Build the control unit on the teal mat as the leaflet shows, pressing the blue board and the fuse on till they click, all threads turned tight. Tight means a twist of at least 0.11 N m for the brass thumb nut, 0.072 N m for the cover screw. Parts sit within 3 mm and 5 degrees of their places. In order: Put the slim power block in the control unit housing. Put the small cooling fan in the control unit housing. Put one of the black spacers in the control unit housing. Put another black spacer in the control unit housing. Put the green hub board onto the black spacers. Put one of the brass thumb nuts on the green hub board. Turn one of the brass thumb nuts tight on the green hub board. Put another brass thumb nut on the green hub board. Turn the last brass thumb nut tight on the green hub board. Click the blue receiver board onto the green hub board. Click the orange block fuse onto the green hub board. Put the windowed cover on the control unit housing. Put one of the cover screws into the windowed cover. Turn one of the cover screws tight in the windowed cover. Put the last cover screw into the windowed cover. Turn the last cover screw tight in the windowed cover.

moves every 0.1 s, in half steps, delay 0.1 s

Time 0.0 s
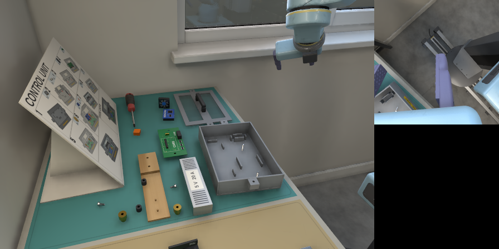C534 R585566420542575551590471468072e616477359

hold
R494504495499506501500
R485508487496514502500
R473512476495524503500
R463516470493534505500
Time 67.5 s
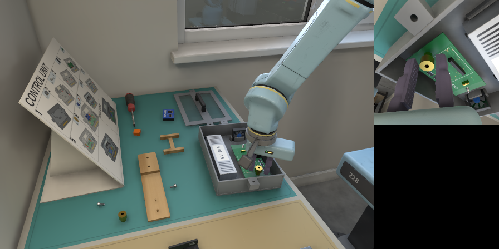C534 R542615368499600500403500523025e580494352

R502500489500392500500
R504500490500394500500
R506500490500390500500
R508500494500392500500
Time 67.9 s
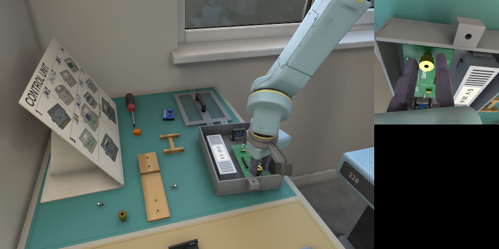C534 R542615365500600500412500452025e581493359

R511500494500392500500
R511500497500392500500
R511500499500390500500
R511500502500390500500
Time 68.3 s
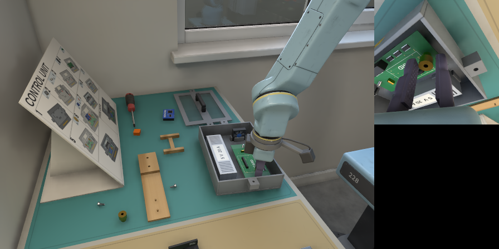C534 R544615364500600500474500403025e581492366

R510500504500392500500
R509500505500392500500
R507500507499392501500
R506500508497392500500
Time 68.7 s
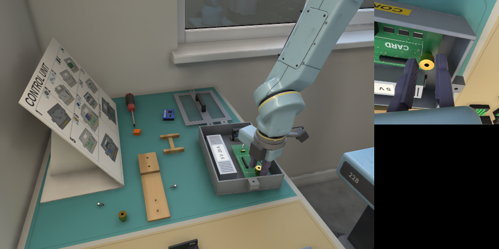C534 R546615365500600501562500422025e582492374

R506500511500394500500
R503500511500392500500e501508549
R502500510500392500500e500510554
R498500511499390501500e502512552
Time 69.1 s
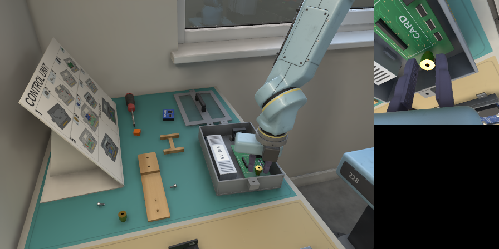C534 R548615366500600500600500492025e582493384

R496500510499390501500
R494500510500390500500
R491500508500400500495
R493500502500438500500
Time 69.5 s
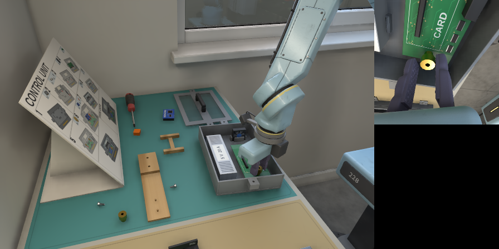C534 R547615369500600500573500568025e583496395

R496500496500478500478
hold
hold
hold
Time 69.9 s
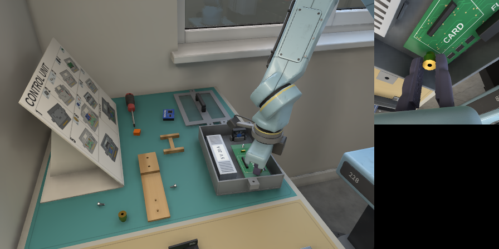C534 R546615369500600501551499586017e582498397

hold
hold
R500500497500508500500
R501500496500546500500
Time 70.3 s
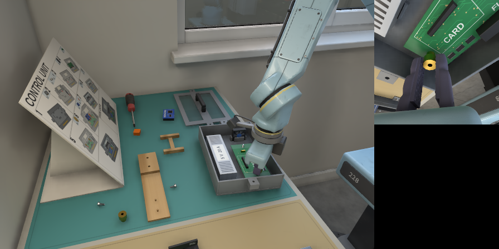C534 R546615369500600501551499586016e582498397

R504500493499586499500
R505500491500606500500
R504502490500612500500
R501502490500614500500
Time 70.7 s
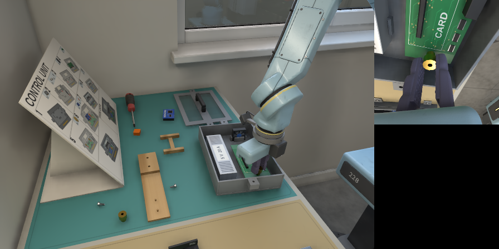C534 R547615368500600500588500548016e582495392

R499502489500620500500
R497502489500620500500
R495502488500620500500
R492502491500620500500
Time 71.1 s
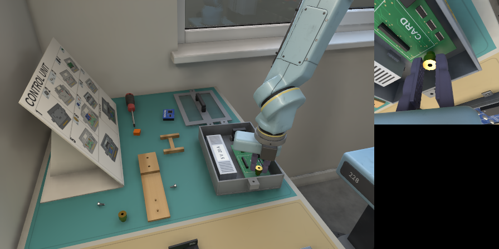C534 R547615366500600500594500465016e582493382

R491502492500620497500
R490502494500622497500
R490502496500620500500
R489502498500618500500
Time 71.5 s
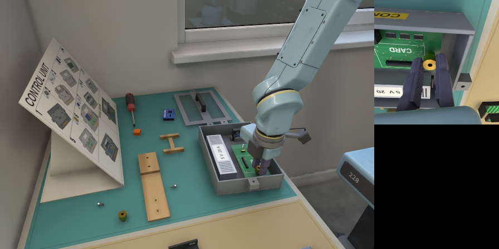C534 R546615365501600500542500409016e582492372

R490502499500620500500
R490502502501620501500
R490502505501622501500
R492502506500620500500
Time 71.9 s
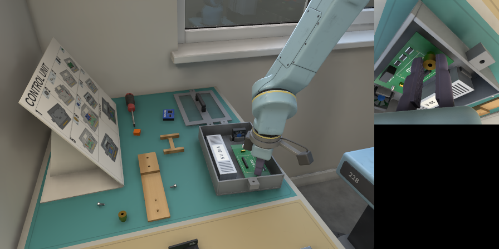C534 R544615365500600500447500415016e581492364

R493504507501620499500e494506468
R496504507501620499500e495508466
R498502509500622500500
R500502508500620500500
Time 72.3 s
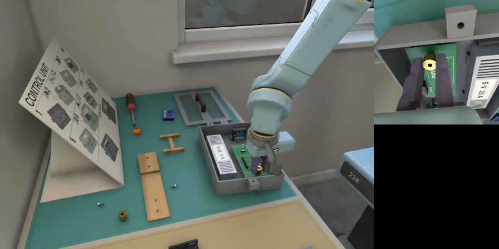C534 R543615366500600500401500487016e581493356

R503504508500620500500
R505504507503622500500
R506504505501622499500
R507504504500622500500
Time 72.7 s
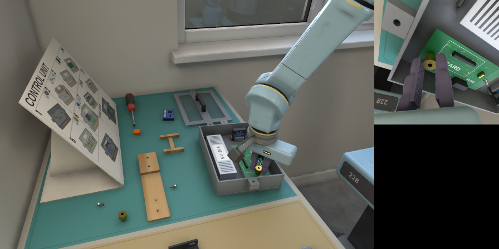C534 R543615368500600500427500569016e580495347

R509504502500618500500
R506504502503584500500
R503502500501538501500
R500502500500512500500
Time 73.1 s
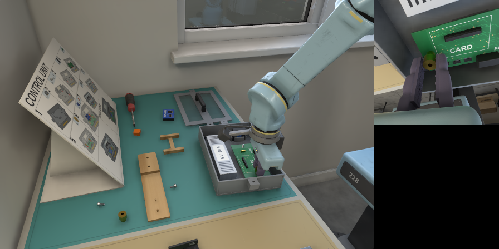C534 R545615369500600500497500600016e580498337

R500502500500504500500
R500502500500502500510
R500502503500500500508
R500502506
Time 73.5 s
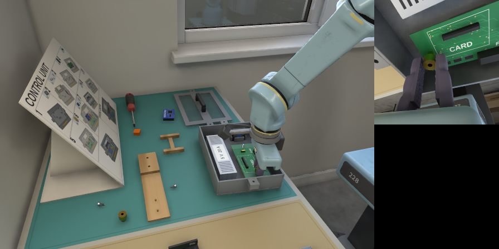C534 R545615369500600500502500600018e580499336

R496500504500468500500
R492500500500424500500
R490500496499398501500e500482551
R491500495499392501500e502484552
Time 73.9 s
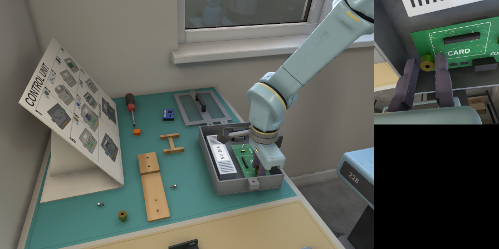C534 R544616370500600500484500599024e580498340

R491498495500392500500e501488544
R492500491500392500500
R494500489500390500500
R498500490500392500500
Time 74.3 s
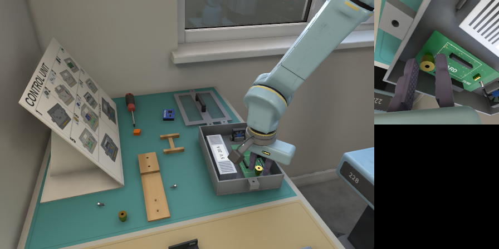C534 R542616368500600500412500547024e580495350

R499500489500392500500
R502500489499390499500
R504500490499392499500
R505498491499394501500
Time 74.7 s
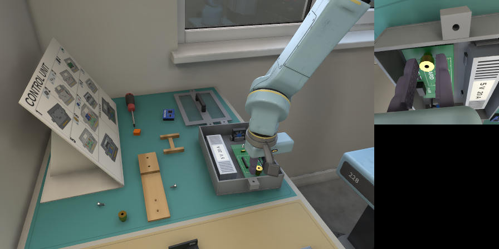C534 R542616366500600500406500467024e580493358

R508500491499392501500
R511500494500392500500
R511500497500394500500
R510500498500392500500
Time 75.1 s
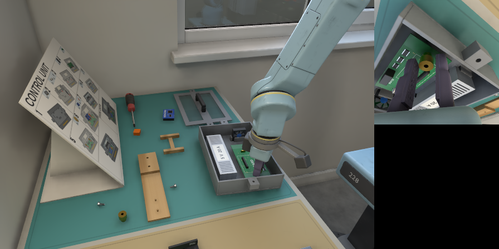C534 R544616364500600500459500409024e581492365

R510500501500392500500
R511500502499390501500
R510500504499392501500
R507500507500392500500
